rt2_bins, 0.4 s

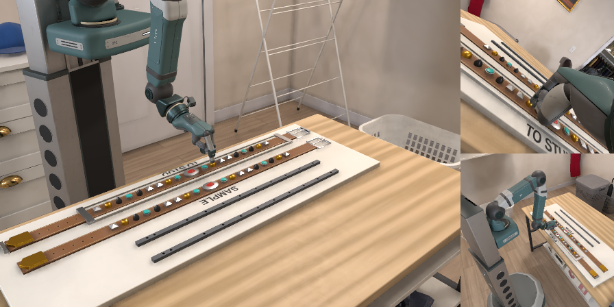R 503 -57 762, 35 1 -94, 91 -24 34, 0, tips 21 44 80, 17 47 124, 6 43 74. Base. Camera 1165 -977 1382, -48 74 -47, 84 55 0

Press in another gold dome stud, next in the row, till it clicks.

0 132 139 143 127 128 134 255 128 128 128 128 128 128 128 128 128 128 128 128
